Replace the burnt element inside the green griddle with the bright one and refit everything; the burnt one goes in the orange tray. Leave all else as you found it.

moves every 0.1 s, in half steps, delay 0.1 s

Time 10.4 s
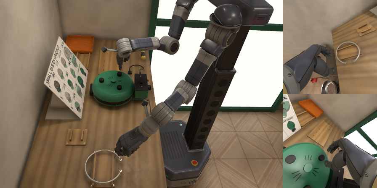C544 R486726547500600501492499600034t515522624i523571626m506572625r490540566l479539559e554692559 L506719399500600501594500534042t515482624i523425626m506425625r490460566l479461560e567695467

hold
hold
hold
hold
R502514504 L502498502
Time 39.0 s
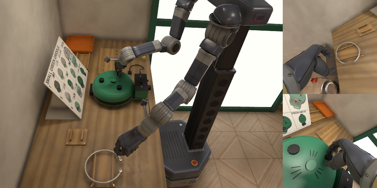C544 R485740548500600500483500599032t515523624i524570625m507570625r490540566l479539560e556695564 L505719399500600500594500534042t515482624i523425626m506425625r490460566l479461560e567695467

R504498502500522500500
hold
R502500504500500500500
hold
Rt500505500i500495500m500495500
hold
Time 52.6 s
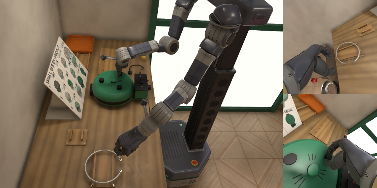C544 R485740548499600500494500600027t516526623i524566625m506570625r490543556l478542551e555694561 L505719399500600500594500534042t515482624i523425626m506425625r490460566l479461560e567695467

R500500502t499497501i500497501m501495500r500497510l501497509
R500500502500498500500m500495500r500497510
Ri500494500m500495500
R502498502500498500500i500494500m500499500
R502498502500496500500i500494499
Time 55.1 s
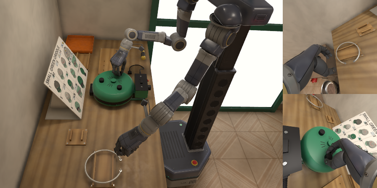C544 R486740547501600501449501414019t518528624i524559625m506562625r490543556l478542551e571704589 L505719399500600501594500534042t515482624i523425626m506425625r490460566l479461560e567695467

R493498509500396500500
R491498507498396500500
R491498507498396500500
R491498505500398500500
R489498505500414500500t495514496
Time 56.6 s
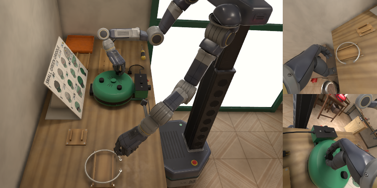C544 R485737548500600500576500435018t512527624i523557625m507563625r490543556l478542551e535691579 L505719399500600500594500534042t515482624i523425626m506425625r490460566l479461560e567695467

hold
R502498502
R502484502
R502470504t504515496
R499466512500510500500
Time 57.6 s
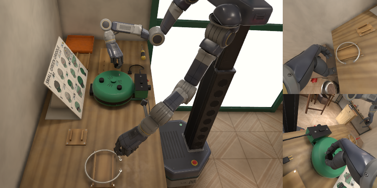C544 R481730557500600500545500411019t514527624i523558625m507563625r490543556l478542551e539694582 L505719399500600500594500534042t515482624i523425626m506425625r490460566l479461560e567695467

R475504560500572500500
R475504560500574500500
R475506558500574500500t503516496
R475510558500572500500
R480522550502574502500
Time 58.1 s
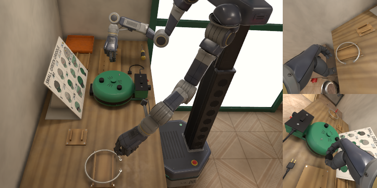C544 R473732573501600500476500403019t515527624i523558625m507563625r490543556l478542551e548699585 L505719399500600500594500534042t515482624i523425626m506425625r490460566l479461560e567695467

R483536542502574502500
R486546535500574500500
R488552531500572500500
R488556531502572502500
R489556529502572502500
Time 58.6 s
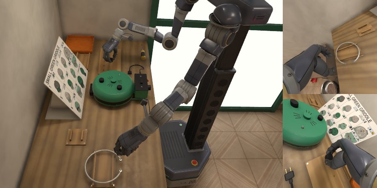C544 R469745584501600500418501442018t515527624i523558625m507563625r490543556l478542551e563703587 L505719399500600500594500534042t515482624i523425626m506425625r490460566l479461560e567695467

R489552527500568500500
R491548523500562500500
R494540517502546502500
R497534512502530502500
R499532506500518500500
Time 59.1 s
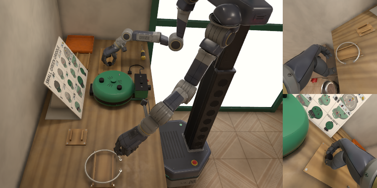C544 R466757589500600501401500487018t515527624i523558625m507563625r490543556l478542551e569704588 L505719399500600500594500534042t515482624i523425626m506425625r490460566l479461560e567695467

R500532502
R500528500
R502522500
R502512500
R502504500
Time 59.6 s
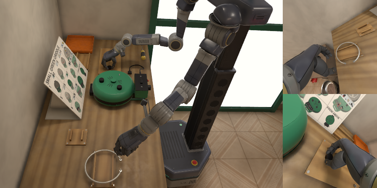C544 R466765590501600500400501492018t515527624i523558625m507563625r490543556l478542551e568704587 L505719399500600500594500534042t515482624i523425626m506425625r490460566l479461560e567695467

hold
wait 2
Rt503513496i499494498m499492497
Rt501506499i500497499m500497499
Rt500499500i500501500m500501500
Rt499498500i500502500m501502500
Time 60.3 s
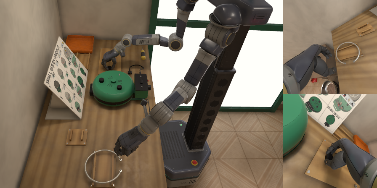C544 R466765589500600500400500492020t516527624i524559625m506563625r490543556l478542551e568704587 L505719399500600500594500534042t515482624i523425626m506425625r490460566l479461560e567695467

Rt499497500i499503500m500503500
Rt500496500i499504500m500504500
Rt500495500i500511500m500506500r500498503l500499503
R502496502t500498500i500509500r500499503
R502480502r500498506l501498506
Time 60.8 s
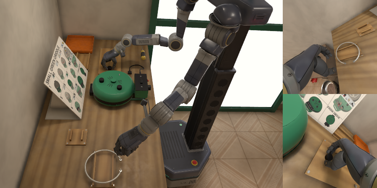C544 R466765589500600500400501492033t515521624i523568625m507570625r490542558l478541553e568704587 L505719399500600500594500534042t515482624i523425626m506425625r490460566l479461560e567695467

R504462498500502500500t500501500i500502500
R505444489500512500500l500500503
R508428479500522500500r500500502l500500502
R514418467500532500500r500500502
R515414457500540500500r500500502e500498486
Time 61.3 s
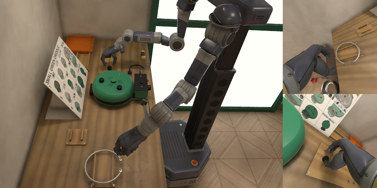C544 R467750586500600500400500504035t515522624i523571625m507571625r490541563l478539558e571704588 L505719399500600500594500534042t515482624i523425626m506425625r490460566l479461560e567695467

R516416451500542500500r500500502l501500501
R518424448500542498500
R521446438500542498500
R525470424500542500500
R528486411500544500500
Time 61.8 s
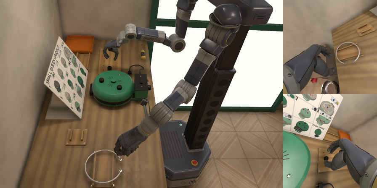C544 R472731570500600500410500543035t515522624i523571625m507571625r490541566l479539559e568703581 L505719399500600500594500534042t515482624i523425626m506425625r490460566l479461560e567695467

R531494403498546500500
R534498399498546498500
R534500397500546498500
R532500397500546500500
R531500401498546500500
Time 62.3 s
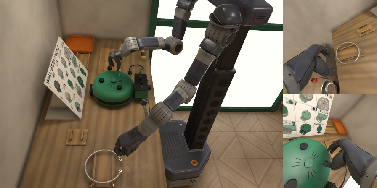C544 R480730545501600500434500575035t515522624i523571625m507571625r490541566l479539559e562698567 L505719399500600500594500534042t515482624i523425626m506425625r490460566l479461560e567695467

R531498407498542500500e478446415
R530498417500538500500
R523498438500528500500
R514498463498518500500
R508500485498510500500
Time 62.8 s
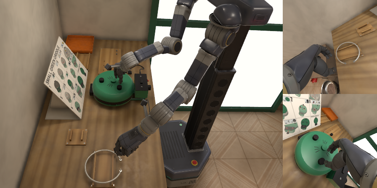C544 R487730520500600501467499594035t515522624i523571625m507571625r490541566l479539559e555684546 L505719399500600500594500534042t515482624i523425626m506425625r490460566l479461560e567695467

R502500498
hold
hold
hold
R504498502
R508498503 B502500500
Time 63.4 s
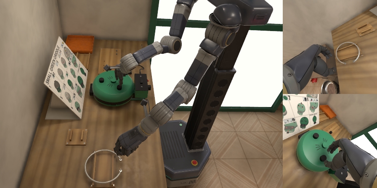C544 R488730518500600500470500595035t515522624i523571625m507571625r490541566l479539559e555683545 L505719399500600500594500534042t515482624i523425626m506425625r490460566l479461560e567695467

R514500504 B506500500
R518500504 B509499500
R520500504 B510499500
R521500506 B512499500
R529498507 B513499500
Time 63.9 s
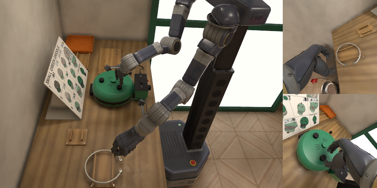C544 R488730518500600500469500595035t515522624i523571625m507571625r490541566l479539559e553685546 L501719399500600501594500534042t515482624i523425626m506425625r490460566l479461560e562695466

R532498506 B514499500
R532500506 B514499500
R530500505 B514499500
R528500505 B513499500
R525498507 B512500500
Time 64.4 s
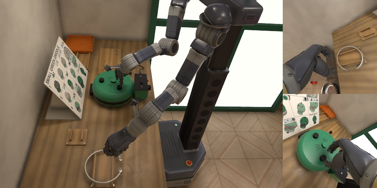C544 R488730518500600500469500595035t515522624i523571625m507571625r490541566l479539559e551689548 L493719398500600500594500534042t515482624i523425626m506425625r490460566l479461560e554695465

R524498505 B511500500
R520498504 B509499500
R514500504 B506499500
hold
hold
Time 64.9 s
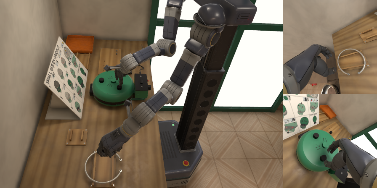C544 R488730518500600500469500595035t515522624i523571625m507571625r490541566l479539559e549691549 L488719397500600501594500534042t515482624i523425626m506425625r490460566l479461560e550695465

R504498502
R504498502
hold
hold
hold
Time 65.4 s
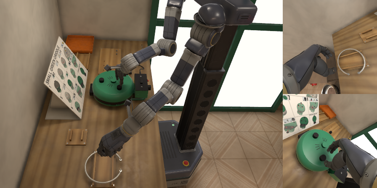C544 R488730518500600500469500595035t515522624i523571625m507571625r490541566l479539559e549691549 L489719397500600501594500534042t515482624i523425626m506425625r490460566l479461560e550695465

hold
hold
R502510502500494500500
R502522502500488500500
R502532502500488500500
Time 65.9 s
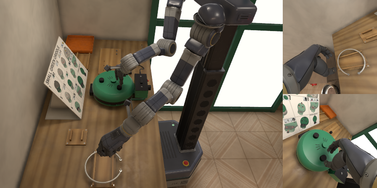C544 R488732518500600500466500594035t515522624i523571625m507571625r490541566l479539559e550691550 L489719397500600500594500534042t515482624i523425626m506425625r490460566l479461560e550695465

R500538502500492500500
R502534502500496502500
R502524504
R502512502
hold
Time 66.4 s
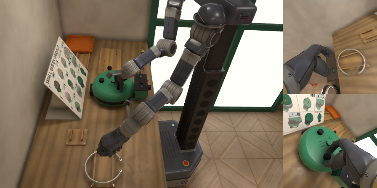C544 R488740518500600500461499592035t515522624i523571625m507571625r490541566l479539559e550693552 L488719397500600500594500534042t515482624i523425626m506425625r490460566l479461560e550695465

R502500502498500500500
hold
Rt500504500i500496500m500496500
R502498502i500495500m500495500
R502498502500498500500t500504500i500495500m500495500
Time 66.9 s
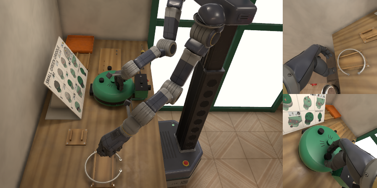C544 R488741518500600500462500592033t515523624i523570625m507570625r490541566l479539559e550693552 L488719397500600500594500534042t515482624i523425626m506425625r490460566l479461560e550695465

Rt500504500i500495500m500495500
Ri500495500m500495500
R502498502500498500500t499499500i500495500m500495500
Rt500504499i500497499m500498499
Rt501516496i499493498m499494497r500500498l500500498
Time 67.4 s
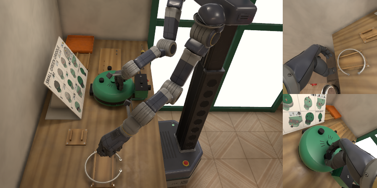C544 R488741518500600500460500592023t515525625i524564626m507563626r490541566l479539559e550693553 L488719397500600500594500534042t515482624i523425626m506425625r490460566l479461560e550695465

Rt502527492i498489496m499490495r500500497
R502498502500498500500t502529490i498487495m499488495l501500497
Ri498485495m500487495r500500497
R502498504500496500500t502528490r500500497l501501498
R502498504500488500500l500500498
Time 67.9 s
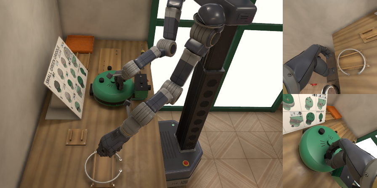C544 R488741518500600500459500591019t516529624i524563625m506562625r490541562l479539556e550693553 L488719397500600501594500534042t515482624i523425626m506425625r490460566l479461560e550695465

R502498502498468500500t503528489r500500497l500500498
R502498502498450500500
R502498502500450500500r500501497l500501498
R502498502500458500500
R502498502498476500500
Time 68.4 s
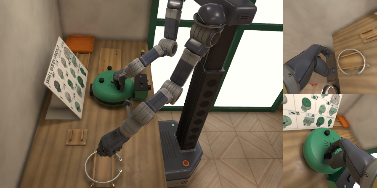C544 R488741518500600501430500571019t516528624i525563625m507562625r490541558l479540553e554699563 L488719397500600500594500534042t515482624i523425626m506425625r490460566l479461560e550695465

Rr499501499l500501498
hold
hold
Rr500501499
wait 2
R502498502500462500500
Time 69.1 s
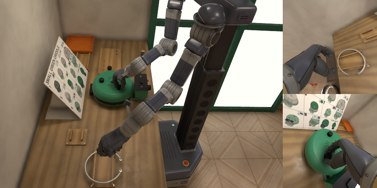C544 R488741518500600500425500566019t516529624i525563625m507562625r490543556l478541551e554699564 L488719397500600500594500534042t515482624i523425626m506425625r490460566l479461560e550695465

R502498502500424500500
R502498502498406500500
R502498502498398500500
R502498502498398500500
R504498502498402498500
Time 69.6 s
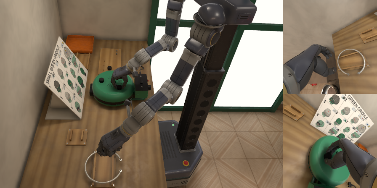C544 R488741518500600500400500495019t517529624i525563626m507562625r490543556l478541551e558704582 L488719397500600500594500534042t515482624i523425626m506425625r490460566l479461560e550695465

R504498502500408500500
R504498502500412500500
R504498504498414498500
R504498504498416498500
R504498504500416498500t501527490i497484494m499486494
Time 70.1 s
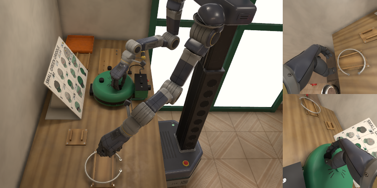C544 R488741518500600500439500421019t517529624i525563626m507563626r490543556l478541551e560705590 L488719397500600501594500534042t515482624i523425626m506425625r490460566l479461560e550695465

R504498504500412498500e462494441
R504498504500402498500
R504498504500396498500
R504498504502392498500
R504498504502390498500
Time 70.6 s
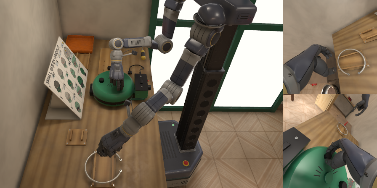C544 R488741518499600500536500407019t515529624i525562625m507562625r490543556l478541551e544700573 L488719397500600500594500534042t515482624i523425626m506425625r490460566l479461560e550695465

R504498504502390498500
R501496506502400498500
R501496506500422500500
R501496506500450500500
R501496506500478500500
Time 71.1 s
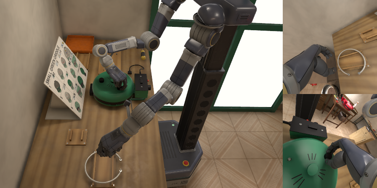C544 R488741518500600500592500462019t515529624i525562625m507562625r490543556l478541551e526691564 L488719397500600501594500534042t515482624i523425626m506425625r490460566l479461560e550695465

hold
hold
hold
R502498504502504502500t503516496i498492498m499492497
R502498504502508502500t500501500i500499500m500499500
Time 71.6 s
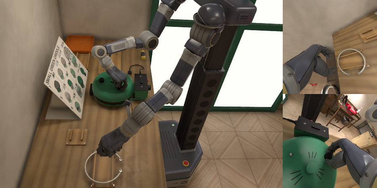C544 R488741518500600500593500464019t514529624i525562625m506563626r490543556l478541551e525691564 L488719397500600501594500534042t515482624i523425626m506425625r490460566l479461560e550695465

R502498504500516500500t500499500i500501500m500501500
R500498504500528500500t501498500i500502500m500502500
R500498502502552500500t501497500i500504500m500503500
R502500500500576502500t501495499i500506499m500505499r500499502l500499501e556532519
R502500502500594502500t501497500i499505500m500505499r500500504l500499503
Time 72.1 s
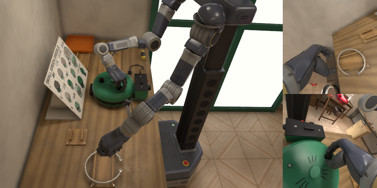C544 R488740518500600501578500437027t514525624i525566626m506567626r490543556l478541551e529693566 L488719397500600500594500534042t515482624i523425626m506425625r490460566l479461560e550695465

R504500502500604500500t501499500i499503500m500503499r500499504l501498506
R504498502500606500500r500498506
R502498502500606500500m500499500r500498505l500500502
R500498502500600502500r500499505l500500502
R502500502500594502500r500500502
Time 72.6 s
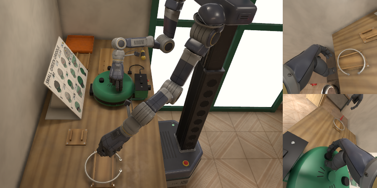C544 R488740519500600501481501402032t515523624i524570625m506570625r490540564l478540557e555704582 L489719397500600501594500534042t515482624i523425626m506425625r490460566l479461560e550695465

R502500502498590500500r500500502
R502498500498586500500l500500502
R502498500500584500500
R502500500500584500500l501500501
R502500500500584500500
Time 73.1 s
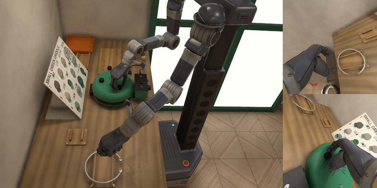C544 R488740518501600500415501447032t515523624i524570625m506570625r490540566l478539559e560704591 L488719397500600500594500534042t515482624i523425626m506425625r490460566l479461560e550695465

R502500502500592500500
R500498502500602502500
R500498502500606502500e486490416
R502500502500608500500
R502500502500608498500
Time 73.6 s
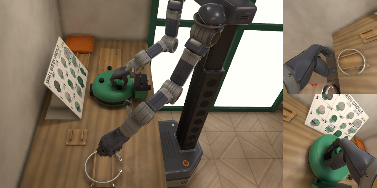C544 R488741518500600499408500539032t515523624i524570625m506570625r490540566l479539559e557702573 L488719397500600500594500534042t515482624i523425626m506425625r490460566l479461560e550695465

R502498502500608498500
R502498502500594498500
R502498502502570500500
R502498504502544500500
hold
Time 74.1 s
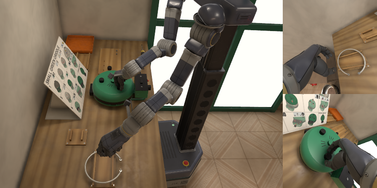C544 R488740518500600501460499592032t515523624i524570625m506570625r490540566l479539559e550693553 L488719397500600500594500534042t515482624i523425626m506425625r490460566l479461560e550695465

hold
Ri500499500m500499500
Rt500505500i500495500m500495500
hold
Ri500495500m500495500
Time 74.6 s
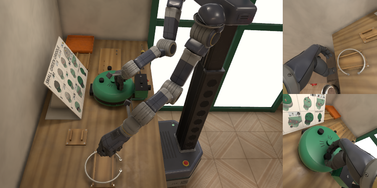C544 R488740518500600500461500592026t515526624i524566625m506566625r490540566l479539559e550693552 L488719397500600500594500534042t515482624i523425626m506425625r490460566l479461560e550695465

R502500502498498500500t500499500i500495500m500495500
R502500504498496500500i500495500m500495500
R502500504500496500500t501505499i499498499m500499499
R502498500500494500500t501513497i499497498m500498498r500500498l500500499
R502498500500490500500t502519495i499495498m500496497r500500497l500500497
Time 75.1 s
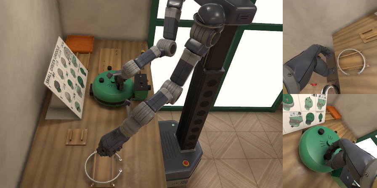C544 R488741518500600500459500591023t515525624i524563625m506563625r490540566l479539559e550693553 L488719397500600500594500534042t515482624i523425626m506425625r490460566l479461560e550695465

R502498502500478500500t502519495i499493498m499493497r500500497
R500498504500462502500t502517496i499492498r500500497l501500497
R500498504500442502500i498491498r500500497
R500498504498426500500m500494498r500500497l501501498
R500498502498410500500t501517495r500500497l500500498
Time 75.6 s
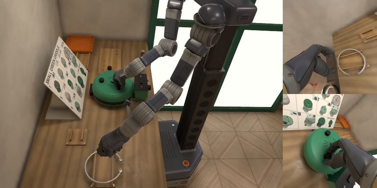C544 R488741518500600500423500564020t515528624i523564625m505562624r490540561l479540555e554700565 L489719397500600501594500534042t515482624i523425626m506425625r490460566l479461560e550695465

R502498502500400500500
R502498502500398500500r500501497l500500498
R502498502500398500500
R502498502500402500500
R502500502500406500500t500516495r500501499l500501499
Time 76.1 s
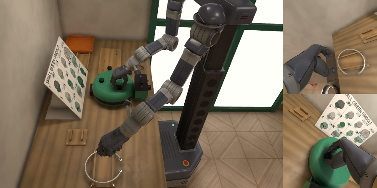C544 R488740518501600500402501482020t515528624i523564626m506563625r490541558l479540552e558704585 L488719397500600501594500534042t515482624i523425626m506425625r490460566l479461560e550695465

R504500502498412500500
R504498504498416500500
R502498504500416500500r499501499l500501499
R502500502500414500500
R502500502500412498500
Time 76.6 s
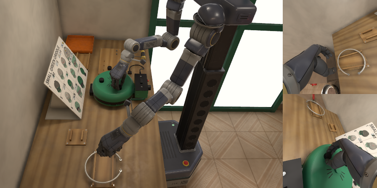C544 R488740518499600501448500415020t514529624i523565626m506563625r490542557l478541551e560705590 L488719397500600501594500534042t515482624i523425626m506425625r490460566l479461560e550695465

R502500502500406498500t501514496i499489496r500501499
R502498504500400498500t501512497i499490497
R504498504500396500500t501510498i499492498m500495498
R504498504500394500500t501512497i499491498m500494498
R502498504500394500500t502513496i499491497m500494497
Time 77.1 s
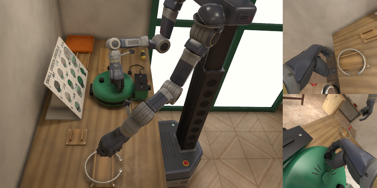C544 R488740518500600500538500407020t513529624i524564626m506563625r490543556l478542551e545701575 L488719397500600500594500534042t515482624i523425626m506425625r490460566l479461560e550695465

R502498504500398500500t502515496m500493497
R501498506500414500500i499491497
R501498506500436500500
R503496506502464500500i498490497
hold
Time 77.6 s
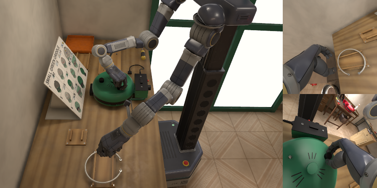C544 R488740518500600500592499461020t513529624i524564625m506563625r490543556l478542551e525692566 L488719397500600501594500534042t515482624i523425626m506425625r490460566l479461560e550695465

R502498504500498502500
Rt505515496
hold
Rt504513497i499492498
R502498504500502500500t501505499i500496499m500497499
R502498504500506500500t499500500i500501500m500501500
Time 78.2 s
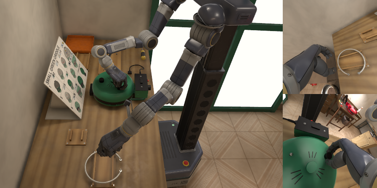C544 R488740518500600500593500464021t512529624i524564625m506564625r490543556l478542551e524691565 L488719397500600501594500534042t515482624i523425626m506425625r490460566l479461560e550695465

R502498504500514500500t500498500i500502500m500502500e510504497
R504498504500524502500t500497500i500503500m500503500
R504498502500548502500t501496500i500503500m500503500
R502500502500572500500t500497500
R502500502500590500500t501498500m500502500r500499502l500499501
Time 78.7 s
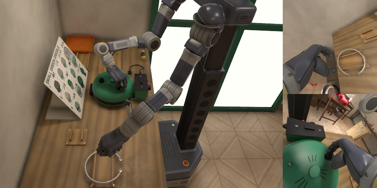C544 R488740518500600500579500439029t512525624i524568626m506568626r490543556l478542551e529694567 L488719397500600500594500534042t515482624i523425626m506425625r490460566l479461560e550695465

R502500502500600500500t502499500r500499504l500499504
R502500502500604500500l501498506
R502500502500606500500t502500500m501500500r500499506
R502498502500602502500r500500504l500500502
R502498502500596502500r500501503l500500502
